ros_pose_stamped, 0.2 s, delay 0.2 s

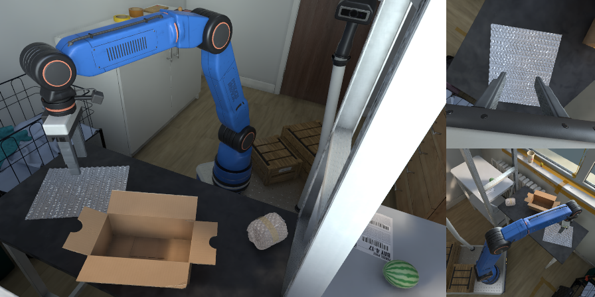R 927 237 113, 0 -1 -100, 25 97 -1, 62. Camera 827 918 659, -35 -70 -62, -92 38 8
pose: {position: {x: 0.9268, y: 0.2366, z: 0.1127}, orientation: {x: 0.127, y: 0.992, z: -0.004, w: 0.000}}
gripper: {position: 0.0621}

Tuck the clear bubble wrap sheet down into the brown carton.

pose: {position: {x: 0.9375, y: 0.2348, z: 0.0521}, orientation: {x: 0.122, y: 0.992, z: -0.003, w: 0.003}}
